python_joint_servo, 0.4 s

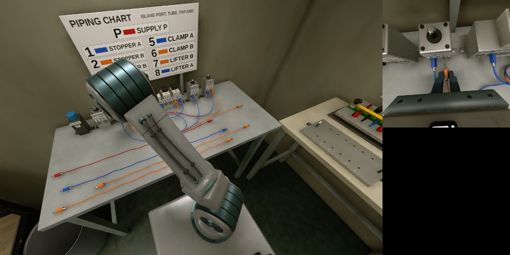R joints -37 36 -18 97 3 25 20, 645 214 62, 42 1 -91, 2 -100 0, 13. Torso joints 480. Base. Head -24 49. Camera -6 118 638, 60 -27 -76, -41 -91 0
arm.servo_j([-0.641, 0.631, -0.321, 1.694, 0.053, 0.434, 0.352])
arm.gripper.move(0.013)
torso.move(0.480)
base.move(0.000, 0.000, 0.000)
head.move(-0.421, 0.859)

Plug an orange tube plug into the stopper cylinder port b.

arm.servo_j([-0.616, 0.656, -0.309, 1.653, 0.059, 0.447, 0.338])
arm.gripper.move(0.000)
